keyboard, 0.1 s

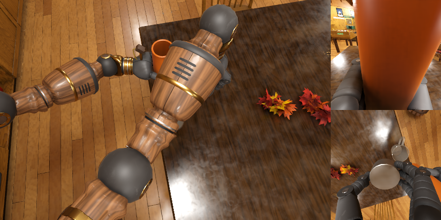R 96 596 345, 0 100 0, -99 0 17, 59, tips 0 -41 145, 23 28 146, 0 36 146, -23 28 146. L 23 656 443, 100 2 -4, -4 0 -100, 5, tips 0 18 141, 23 -5 142, 0 -5 142, -23 -5 141. Camera 1701, -2 91 40, 100 2 0

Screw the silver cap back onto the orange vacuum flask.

R> a11 r23 w13 q4 x15 L> x5
